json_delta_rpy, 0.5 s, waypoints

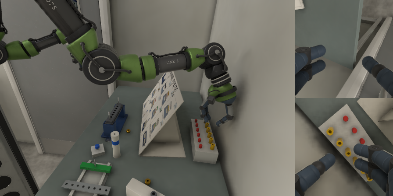R 580 -496 171, -1 3 -100, -22 98 4, 25, tips 0 -20 145, 12 22 147, -12 22 147. L 386 198 200, 50 -19 -85, -56 67 -48, 50, tips 0 34 146, 12 -33 147, -12 -33 147. Base. Camera 74 -750 533, 53 70 -47, 80 -60 2

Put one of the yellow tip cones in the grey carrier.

{"right": {"position": {"x": 55.5, "y": 43.0, "z": -46.9}, "rotation": {"roll": -0.1, "pitch": -0.1, "yaw": 5.5}, "grip": 0.06, "thumb": {"thumb_x": 0.0, "thumb_y": 12.0, "thumb_z": -3.1}, "index": {"index_x": 0.0, "index_y": -10.7, "index_z": -2.0}, "middle": {"middle_x": 0.0, "middle_y": -10.7, "middle_z": -2.0}}, "left": {"position": {"x": 0.5, "y": 0.2, "z": -0.2}, "thumb": {"thumb_x": 0.0, "thumb_y": 0.3, "thumb_z": 0.0}, "index": {"index_x": 0.0, "index_y": -0.4, "index_z": 0.1}, "middle": {"middle_x": 0.0, "middle_y": -0.4, "middle_z": 0.1}}, "base": {"forward": 0.0, "left": 0.1, "turn_left": 0.0}}
